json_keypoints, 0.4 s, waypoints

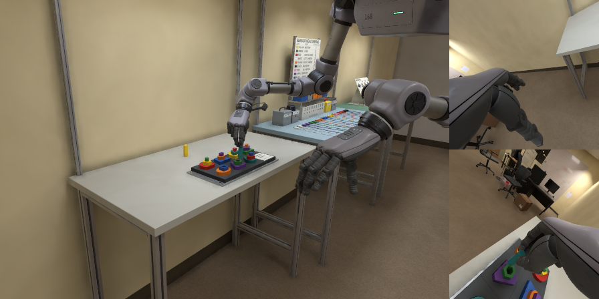R 440 -275 980, 5 9 -99, 65 76 10, 7, tips 14 34 124, 21 58 126, 5 53 125, -12 42 56, -27 39 52. L 493 357 1074, 12 3 -99, -98 18 -11, 96, tips 15 12 123, 26 -105 124, 5 -106 125, -16 -106 122, -40 -102 103. Base. Camera 885 847 1340, -30 -90 -31, -95 31 2
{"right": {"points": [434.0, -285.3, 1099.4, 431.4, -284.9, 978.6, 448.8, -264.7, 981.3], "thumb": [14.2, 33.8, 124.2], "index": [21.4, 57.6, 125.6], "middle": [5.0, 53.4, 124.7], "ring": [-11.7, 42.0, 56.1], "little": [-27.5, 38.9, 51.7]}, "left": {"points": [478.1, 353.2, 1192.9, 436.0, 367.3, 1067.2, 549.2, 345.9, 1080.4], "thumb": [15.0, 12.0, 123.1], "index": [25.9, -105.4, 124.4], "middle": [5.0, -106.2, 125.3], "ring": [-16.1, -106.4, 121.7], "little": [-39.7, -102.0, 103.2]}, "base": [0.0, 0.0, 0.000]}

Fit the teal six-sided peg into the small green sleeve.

{"right": {"points": [438.8, -300.6, 1092.6, 438.6, -297.1, 972.3, 452.3, -282.6, 974.3], "thumb": [17.2, 52.8, 117.2], "index": [20.3, 44.0, 120.6], "middle": [5.0, 45.9, 120.7], "ring": [-11.5, 41.9, 56.1], "little": [-27.3, 39.2, 51.3]}, "left": {"points": [478.3, 353.6, 1193.1, 436.1, 367.9, 1067.5, 549.4, 346.5, 1080.6]}}
